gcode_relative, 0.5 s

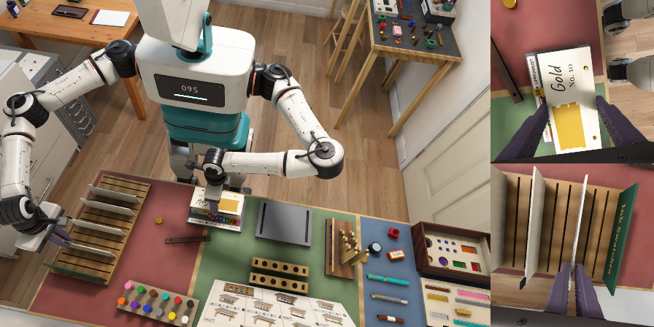R 559 -328 93, 0 0 -100, 100 -5 0, 10. L 323 110 80, 0 0 -100, -100 1 0, 79. Base. Camera 743 226 1032, -53 -4 -85, -16 99 5

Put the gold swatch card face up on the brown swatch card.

T1 G91 G1 X-0.5 Y0.1 Z-13.3
T2 G91 G1 X0.2 Y0.8 Z-2.9 A0.0 B0.0 C0.0 S68.9
